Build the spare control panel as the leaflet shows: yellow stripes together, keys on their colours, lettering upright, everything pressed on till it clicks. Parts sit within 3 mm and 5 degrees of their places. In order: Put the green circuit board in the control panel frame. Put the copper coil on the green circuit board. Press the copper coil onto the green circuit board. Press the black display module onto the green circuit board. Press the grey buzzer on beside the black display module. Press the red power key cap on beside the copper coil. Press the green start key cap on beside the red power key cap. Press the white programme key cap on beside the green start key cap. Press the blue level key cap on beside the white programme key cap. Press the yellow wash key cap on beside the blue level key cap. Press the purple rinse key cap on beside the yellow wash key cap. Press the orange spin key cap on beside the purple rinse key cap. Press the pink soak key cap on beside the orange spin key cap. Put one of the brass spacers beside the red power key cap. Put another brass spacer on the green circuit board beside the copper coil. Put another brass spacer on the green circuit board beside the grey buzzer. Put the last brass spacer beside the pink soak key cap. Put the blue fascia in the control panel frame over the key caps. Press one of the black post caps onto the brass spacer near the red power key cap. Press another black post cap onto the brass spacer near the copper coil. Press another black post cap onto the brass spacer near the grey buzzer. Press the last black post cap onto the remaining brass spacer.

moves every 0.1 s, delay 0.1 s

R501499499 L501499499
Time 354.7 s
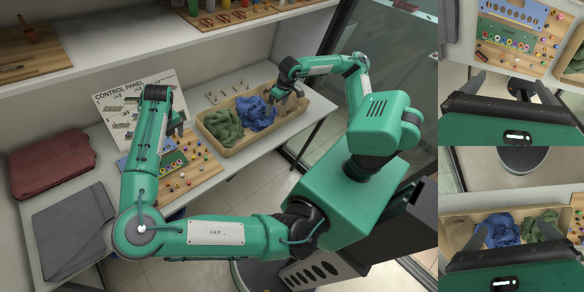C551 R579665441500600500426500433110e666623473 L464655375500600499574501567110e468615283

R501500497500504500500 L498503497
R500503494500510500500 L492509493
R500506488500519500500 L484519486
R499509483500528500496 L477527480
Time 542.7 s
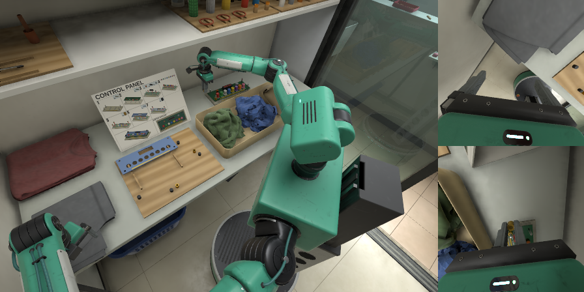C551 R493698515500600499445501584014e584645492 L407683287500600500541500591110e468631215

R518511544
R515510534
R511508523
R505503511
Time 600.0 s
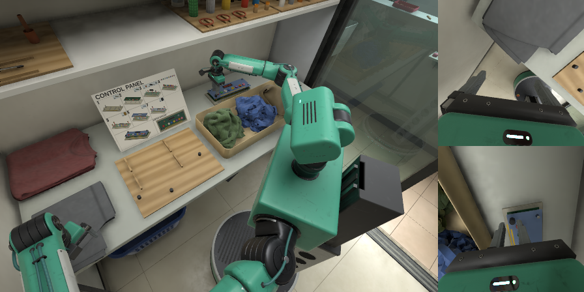C551 R508700517500600500445500584026e599652492 L407683287500600500541500591110e468631215

R467482460500500500500
R464493455
R464497455
R464499454
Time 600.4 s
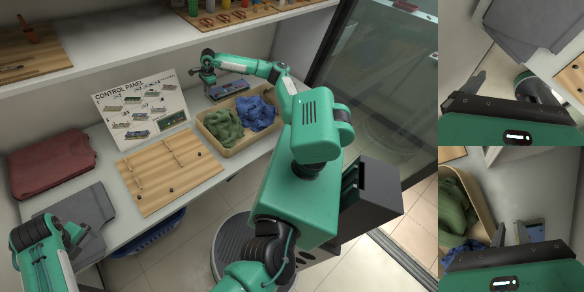C551 R494694500500600500445500584026e589650492 L407683287500600500541500591110e468631215

R465499454e462499496
R467499452e463499494
R468499451e463499493
R471500450e463500491
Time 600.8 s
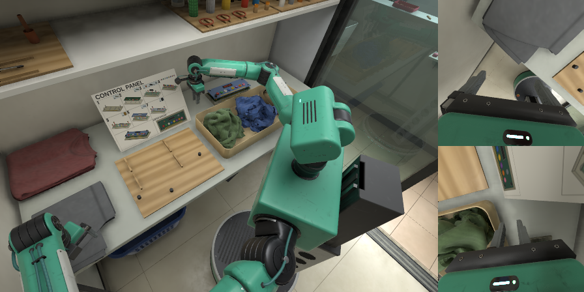C551 R480694480500600500445500584026e574650490 L407683287500600500541500591110e468630215

R475499448e465500490
R483500445e468501490
R490501444e474502491
R501505444e481503493
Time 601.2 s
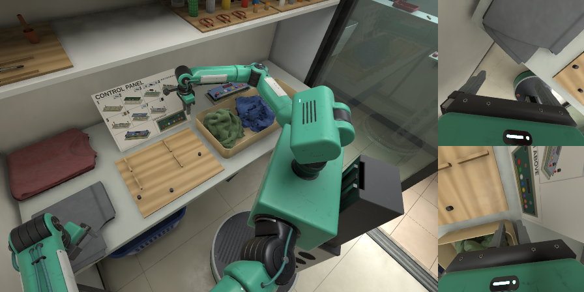C551 R470694458500600500445500584026e560650486 L407684287500600500541500591110e468630215

R510509444e487504495
R518513447
R523515450
R528517451
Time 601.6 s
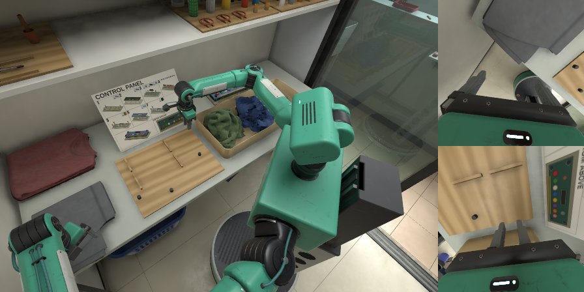C551 R473698438500600501445500584026e554651484 L407684286500600500541500591110e468631215

R530518453
R529521456
R526523460
R519523472
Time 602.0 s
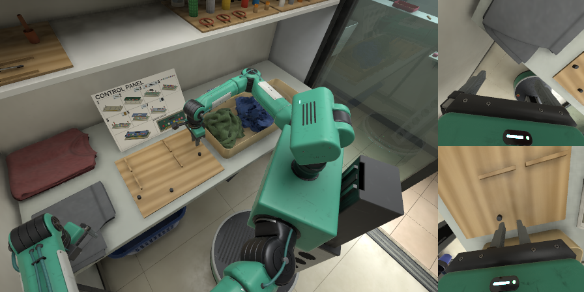C551 R486707416500600500445500584026e552655483 L407683286500600500541500591110e468631215

R511520485
R505512495
R502504499
hold
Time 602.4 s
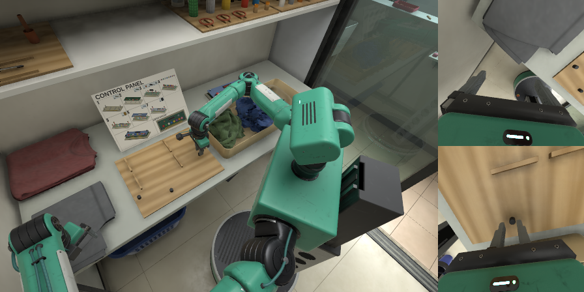C551 R490714410500600500445500584026e550660482 L407684287500600500541500591110e468631215

hold
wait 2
R502499502
R502500502
hold
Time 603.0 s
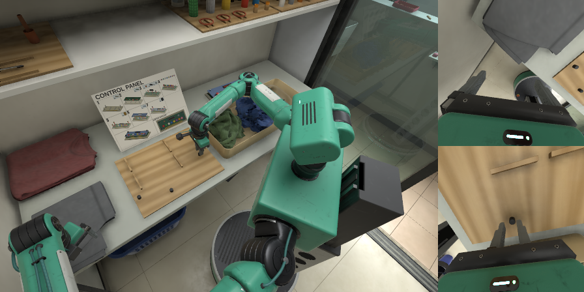C551 R490714411500600500445500584026e550660482 L407684286500600500541500591110e468631215

hold
hold
R501504502
R501509503
R501513502
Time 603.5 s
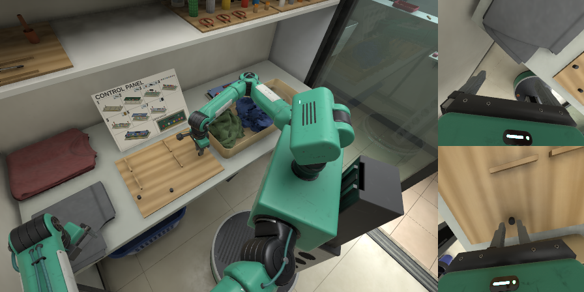C551 R490715411500600500445500584026e551660482 L407684286500600500541500591110e468631215

R501513501
R501510500
R501506500
hold
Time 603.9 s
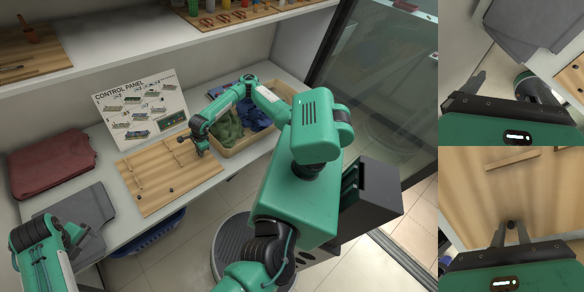C551 R490720412500600500445500584026e551663482 L407684286500600500541500591110e468631215

hold
R501499500500500501474
hold
hold
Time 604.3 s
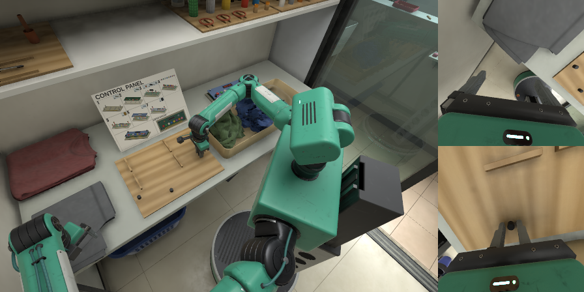C551 R490721411500600500445500584026e551663482 L407684286500600500541500591110e468631215

hold
hold
hold
hold
hold
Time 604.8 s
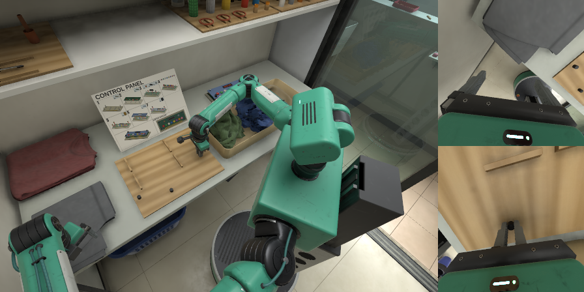C551 R490721411500600500445500584015e551663482 L407684286500600500541500591110e468631215

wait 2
R501487500e498491500
R501473501
R500458503
R499450505
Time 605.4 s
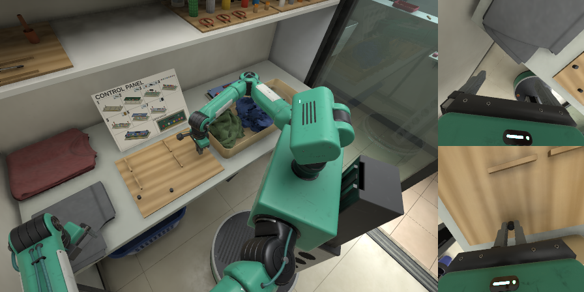C551 R490714412500600500445500584015e551660482 L407683287500600500541500591110e468631215

R495446513
R491450522
R485462535
R481477545
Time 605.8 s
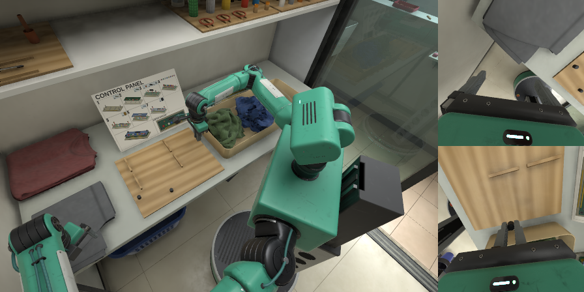C551 R488695417500600500445500584015e552651483 L407684286500600500541500591110e468631215

R479489551
R480496553e510498504
R483499555e511497504
R487500556
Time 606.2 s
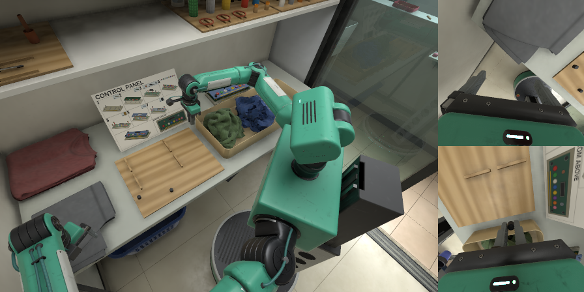C551 R479688436500600499445501584015e557648485 L407683287500600500541500591110e468630215

R493500557
R498499557
R505502558
R510503557
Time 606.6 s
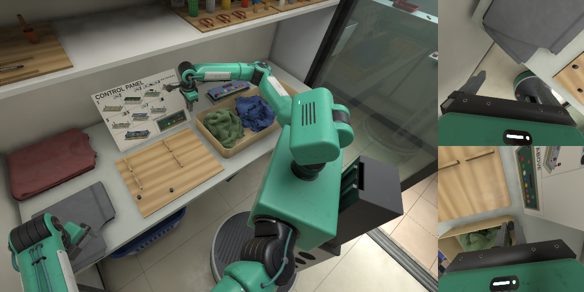C551 R475688460500600499445500584015e563648487 L407683287500600500541500591110e468631215

R515505556
R517507555
R520509553e518500504
R521510552
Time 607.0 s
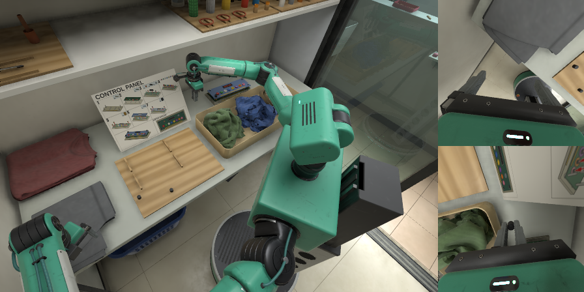C551 R480691487500600500445500584015e572650490 L407683287500600500541500591110e468631215

R523510552
R524511552
R524511552
R524512551
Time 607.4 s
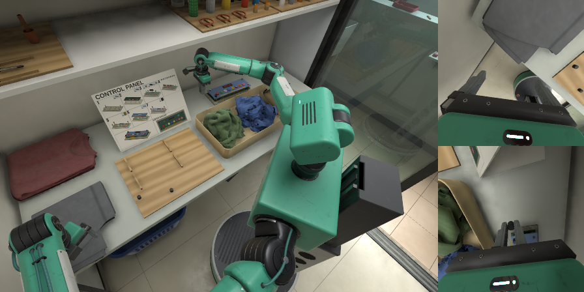C551 R490696509500600500445500584015e581650491 L407683287500600500541500591110e468631215

R523511549
R523511546
R518510535
R512508524
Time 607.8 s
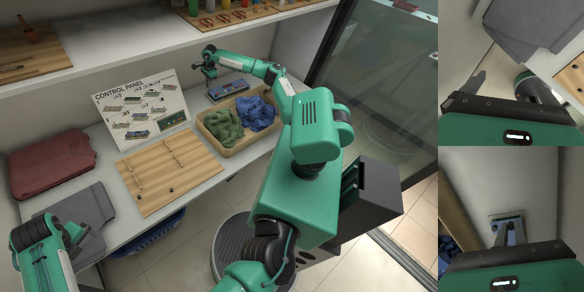C551 R499701529500600499445500584015e585652492 L407683287500600500541500591110e468631215

R506504512
hold
hold
hold
hold
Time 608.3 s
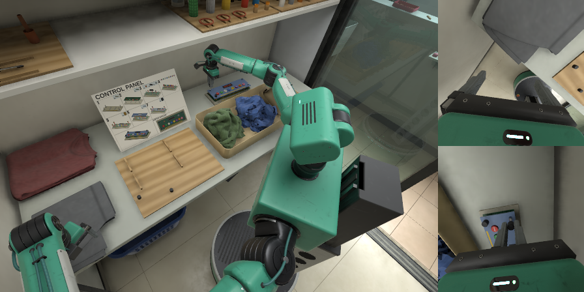C551 R501703533500600500445500584015e585653492 L407683287500600500541500591110e468631215

hold
R500499498
hold
R500498498
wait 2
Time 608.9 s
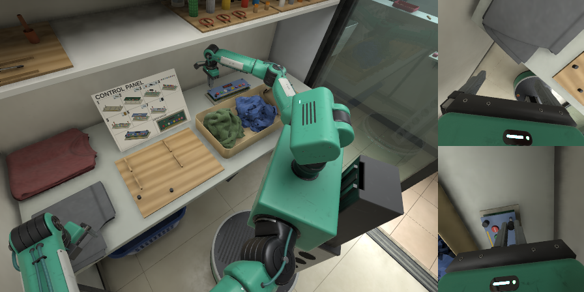C551 R501703533500600500445500584015e585653492 L407683287500600500541500591110e468631215

R501504499
R501509499
R501511499
R501510500
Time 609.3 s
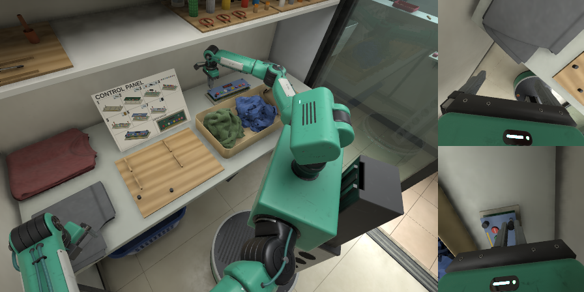C551 R500705533500600500445500584015e585653492 L407683287500600500541500591110e468631215

R501507500
R501506499
R501507499
R501508499
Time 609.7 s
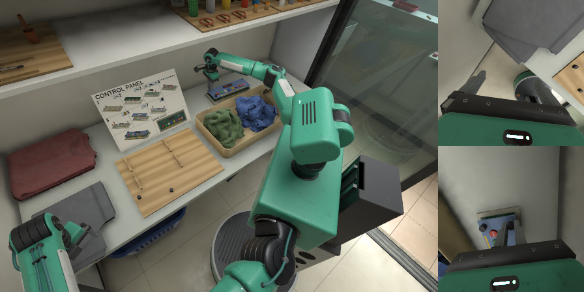C551 R500709533500600500445500584015e585655492 L407683287500600500541500591110e468631215

R501508499
R501506499
R501507499
R501508499
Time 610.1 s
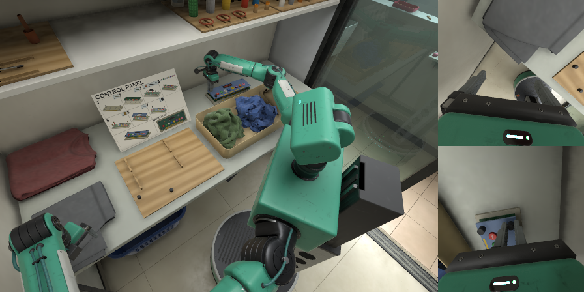C551 R501711533499600501445499584015e585656492 L407683287500600500541500591110e468631215

R501508499
R501507499499500499500
R501505499
R501502499
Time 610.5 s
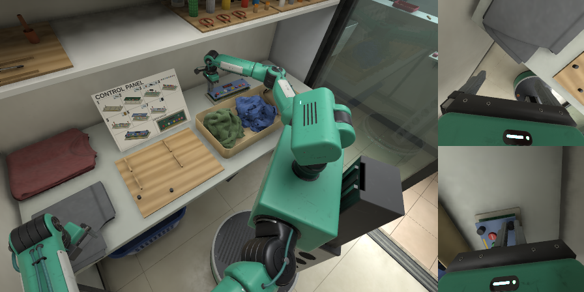C551 R501711533499600501446499584015e585656492 L407683286500600500541500591110e468631215

R501499499
R501497499e497496500
hold
hold
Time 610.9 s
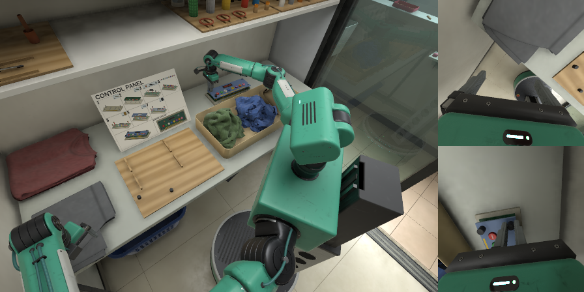C551 R501711533500600500446500584015e585655492 L407683287500600500541500591110e468631215

hold
hold
R501498499
R501500499500500500511
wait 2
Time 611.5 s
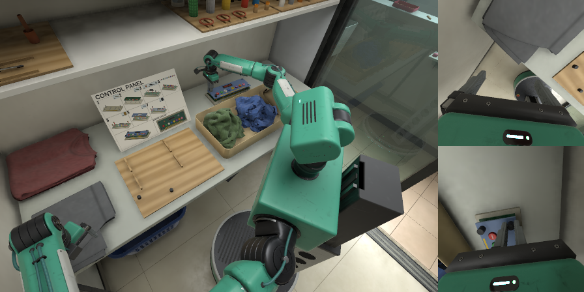C551 R501711533500600500446500584023e585655492 L407683287500600500541500591110e468631215

hold
R500498499
R500488499
R500475497
R496464490
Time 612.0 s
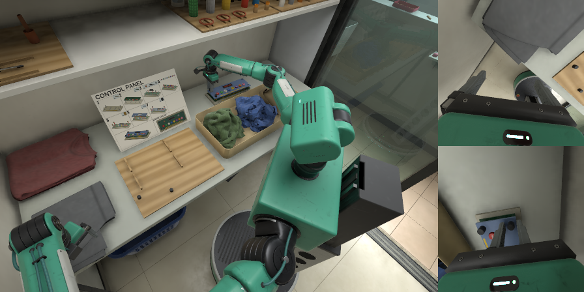C551 R500710533500600500446500584026e584654492 L407683287500600500541500591110e468631215

R491460480
R483468466
R478480456
R476491451
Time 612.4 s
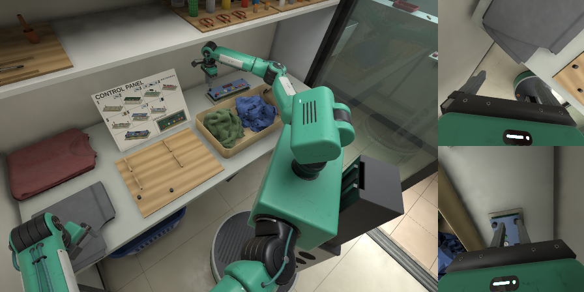C551 R497696525500600500446500584026e584650492 L407683287500600500541500591110e468631215

R476496450
R476499449e482499498
R476500448e480499497
R478499448e479500496
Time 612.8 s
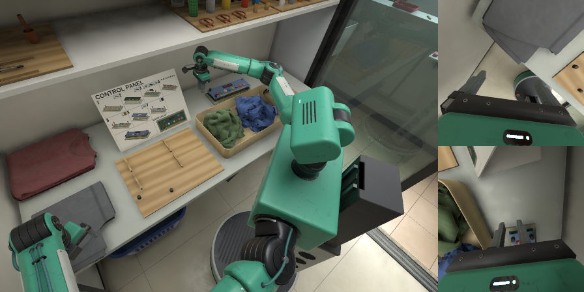C551 R486694505500600500446500584026e578650491 L407683287500600500541500591110e468630215

R480499447e478502496
R481499447e477501495
R483499447e476501494
R485499447e476501494
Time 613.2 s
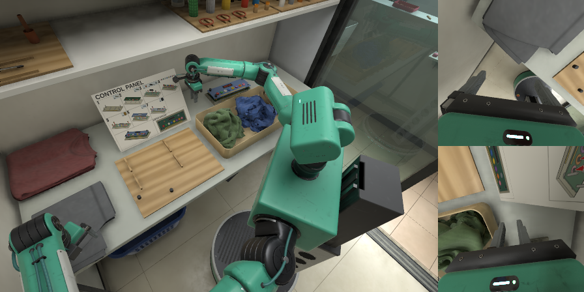C551 R477694483500600500446500584026e570650489 L407683287500600500541500591110e468631215

R486499446e475501493
R488500445e474501492
R490501445e473502490
R492503445e473501490
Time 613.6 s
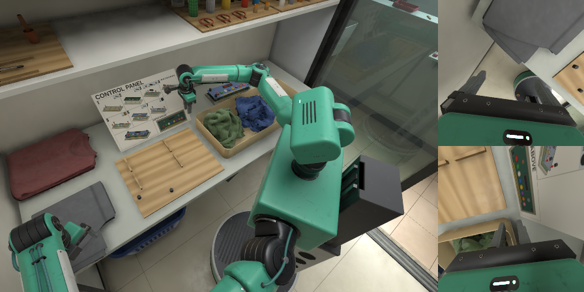C551 R471694460500600500446500584026e560650486 L407683287500600500541500591110e468631215

R492504445
R493505445
R494506445
R495506445
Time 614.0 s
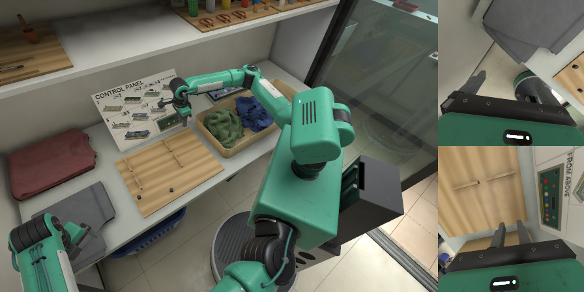C551 R468696437500600500446500584026e549651482 L407683287500600500541500591110e468631215

R495507445
R495508445
R496508445
R497508446
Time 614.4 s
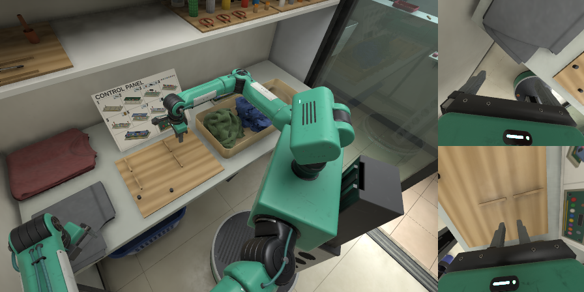C551 R465699414500600500446500584026e536652474 L407683286500600500541500591110e468631215

R497508446
R497509446
R497509446e468503467
R497509445
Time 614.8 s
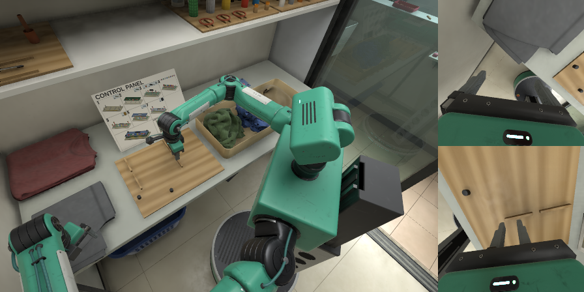C551 R463703391500600500446500584026e523655462 L407684286500600500541500591110e468631215

R497508445500500501500
R497511448
R497514454
R499517468
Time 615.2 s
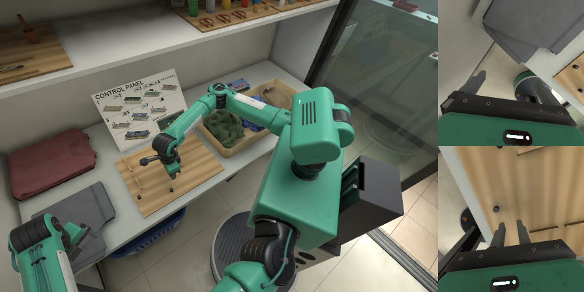C551 R462707368500600500446500584026e511656447 L407684286500600500541500591110e468631215

R500517483
R501511495
R501504499
hold
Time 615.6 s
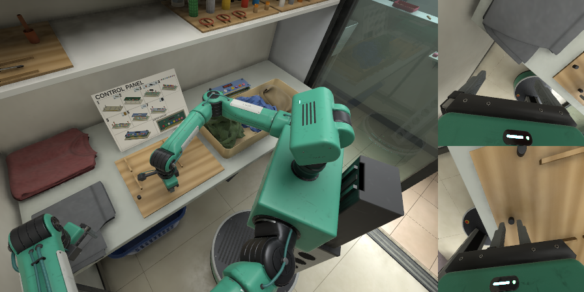C551 R461714359500600500446500584026e507660440 L407684286500600500541500591110e468630215

hold
hold
hold
R502499502
R503499502
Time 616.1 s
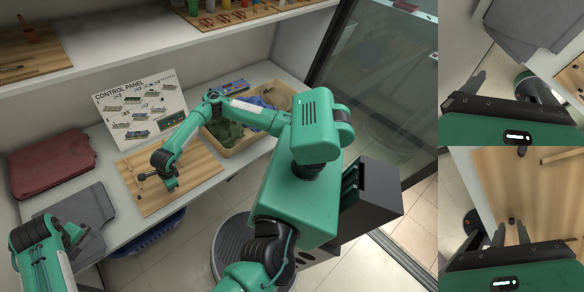C551 R461714359500600500446500584026e507660440 L407684286500600500541500591110e468630215

R502499502
hold
hold
hold
R502504501
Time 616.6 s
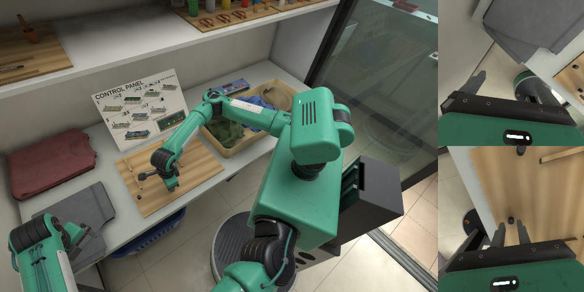C551 R461714359500600500446500584026e507660441 L407684286500600500541500591110e468630215

R502509501
R502513501
R501513501
R501510500
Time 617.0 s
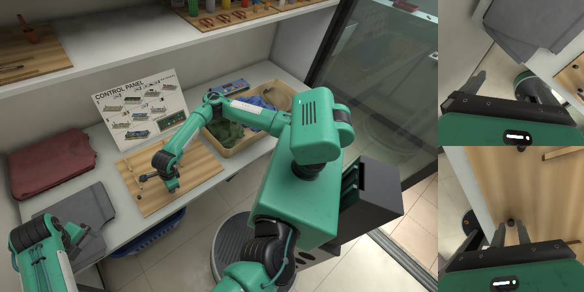C551 R461717360500600500446500584026e508662441 L407684286500600500541500591110e468630215

R502505500
R502501500
hold
R501499501500500500474
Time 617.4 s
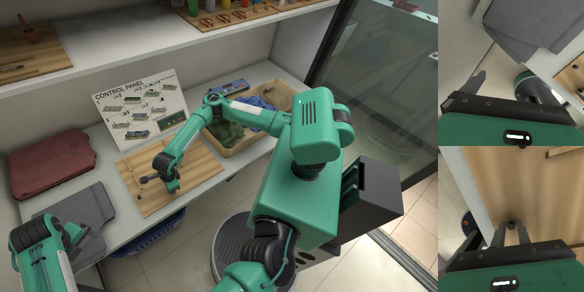C551 R462720360500600500446500584026e508663441 L407684286500600500541500591110e468630215

hold
hold
hold
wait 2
R501487500
